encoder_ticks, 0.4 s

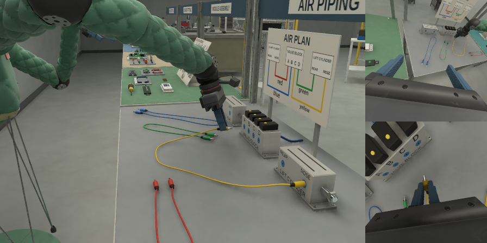R joints -43 109 24 105 -102 62 81, 720 -645 82, 23 -24 -94, -74 -67 -1, 12. L joints 46 35 -27 144 -119 87 34, 576 61 320, 53 -66 -53, -72 -69 13, 110. Torso joints 654. Camera 102 -1423 434, 48 81 -32, 86 -51 0
1558,3292,2326,3242,888,2749,2972,12,2577,2445,1743,3682,693,3032,2438,110,654

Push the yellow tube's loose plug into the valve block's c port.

1514,3285,2338,3181,933,2625,2627,0,2576,2447,1744,3682,695,3032,2437,110,654
